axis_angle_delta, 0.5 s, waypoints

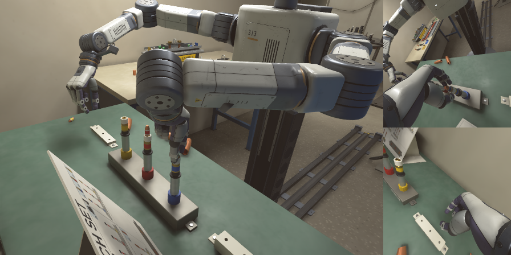R 594 -314 122, -10 22 -97, 92 39 0, 12, tips 15 28 124, 15 66 126, 7 43 74, -10 41 66, -22 39 59. L 578 127 182, 0 -1 -100, 75 66 -1, 23, tips 15 -28 124, 24 -66 125, 6 -66 125, -10 -41 64, -22 -40 56. Base. Camera 879 488 502, -60 -64 -48, -75 66 7

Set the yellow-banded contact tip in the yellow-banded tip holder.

right position: 0.8 -8.3 -3.6; rotation: 0.29 0.02 -0.96 35.8; thumb: 0.0 0.0 0.0; index: 0.1 0.1 0.0; middle: 0.0 0.0 0.0; little: 0.0 0.0 0.0
left position: 0.0 0.0 0.0; rotation: 1.00 0.04 0.02 0.1; gripper: 2.3; thumb: 0.0 0.0 0.0; index: 0.0 0.0 0.0; middle: 0.0 0.1 0.0; ring: 0.0 0.1 0.2; little: 0.0 0.0 0.3
base: 0.0 0.0 0.0
